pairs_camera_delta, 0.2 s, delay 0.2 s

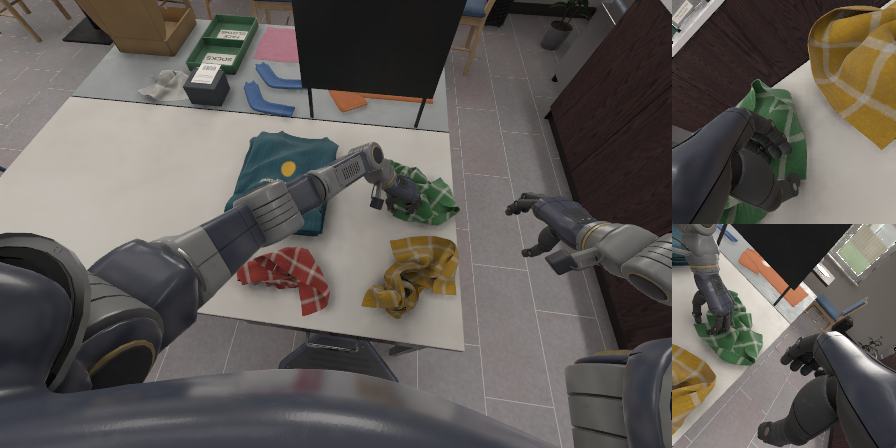R 375 14 569, -2 31 95, -12 -94 31, 73, tips 15 3 124, 21 90 125, 4 90 125, -12 92 122, -27 91 109. L 190 -41 834, 3 47 88, -100 -2 5, 26, tips 16 -30 123, 21 -69 125, 4 -72 124, -13 -70 122, -28 -73 109. Base. Head 8 62. Camera 1531, 0 -47 -88

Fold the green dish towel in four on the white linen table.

R: position x=+0 y=+0 z=+0 grip=+1 thumb thumb_x=+0 thumb_y=+0 thumb_z=+0 index index_x=+0 index_y=+0 index_z=+0 middle middle_x=+0 middle_y=+0 middle_z=+0 ring ring_x=+0 ring_y=+0 ring_z=+0 little little_x=+0 little_y=+1 little_z=+0 | L: position x=+4 y=+3 z=+3 rotation rx=-0.1 ry=+0.0 rz=+0.0 grip=-19 thumb thumb_x=+0 thumb_y=-11 thumb_z=-2 index index_x=+0 index_y=+10 index_z=-1 middle middle_x=+0 middle_y=+8 middle_z=+0 ring ring_x=+0 ring_y=+7 ring_z=+0 little little_x=+0 little_y=+7 little_z=+0 | base forward=+0 left=+0 turn_left=+0.0
